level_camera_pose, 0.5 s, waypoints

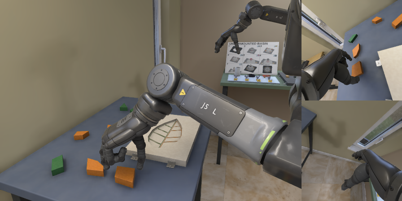R 400 132 1131, 0 100 0, -76 0 65, 96, tips 15 -12 123, 21 106 124, 4 106 125, -13 107 122, -28 104 102. L -74 299 412, -2 100 0, 100 2 -1, 41, tips 15 -8 125, 15 -85 125, 6 -43 75, -10 -40 66, -22 -39 60. Camera 1201, -1 33 94, 100 3 0
R600533533500600500424500565096t500500500i500500500m500500500r500500500l500500500 L481575353498600500600502499041t500500500i500500500m500500500r500500500l500500500

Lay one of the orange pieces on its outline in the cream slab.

R600533533500600500424499565096 L481582353498600500600502500041t500501500
